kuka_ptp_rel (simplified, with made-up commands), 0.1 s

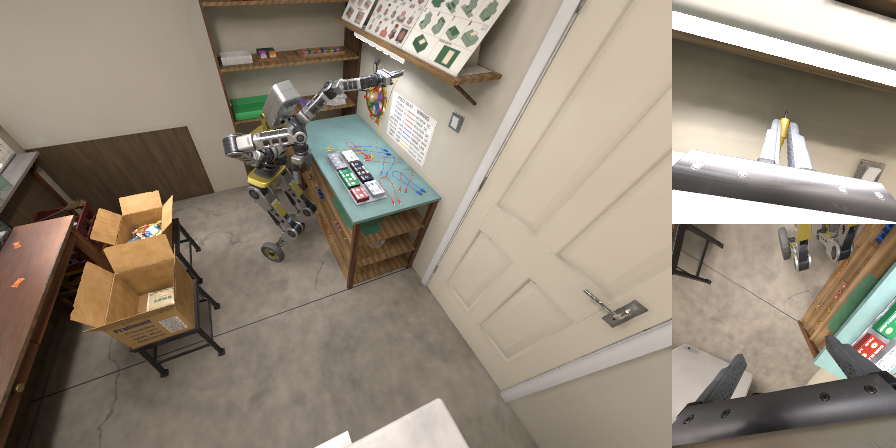R joints -16 134 38 99 -45 96 -147, 370 -283 1109, 0 0 -100, 0 100 0, 110. L joints 141 31 -121 60 -143 69 72, 619 417 1401, 69 72 13, 72 -69 0, 11. Torso joints 315. Base. Camera 919 -1181 1882, -26 63 -73, 92 40 2

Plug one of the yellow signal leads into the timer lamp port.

L: GRIP(0.1)
